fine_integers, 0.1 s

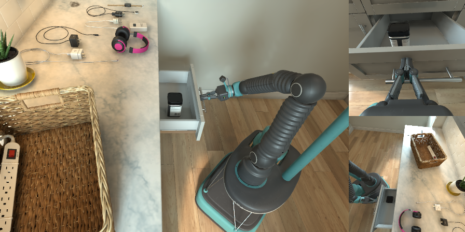R 35 -411 702, 66 -67 -34, -71 -70 0, 0. Camera 808 -12 1485, -54 -40 -74, -66 75 8
3488,-41105,70238,20902,-8699,14646,0

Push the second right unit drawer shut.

4908,-42551,70215,20910,-8727,14604,0
